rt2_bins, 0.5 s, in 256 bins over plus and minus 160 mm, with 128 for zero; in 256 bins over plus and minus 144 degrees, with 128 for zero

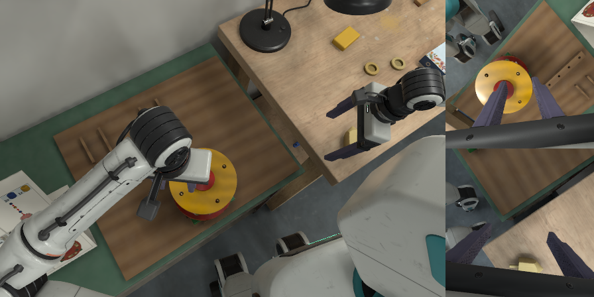R 369 -173 153, 12 23 -97, 89 -46 0, 110. L 337 238 245, 1 0 -100, 40 92 0, 49. Base. Camera 177 234 871, 31 -17 -94, -31 -95 7

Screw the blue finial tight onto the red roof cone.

0 128 128 128 128 128 128 35 117 178 134 128 128 157 157 128 128 128
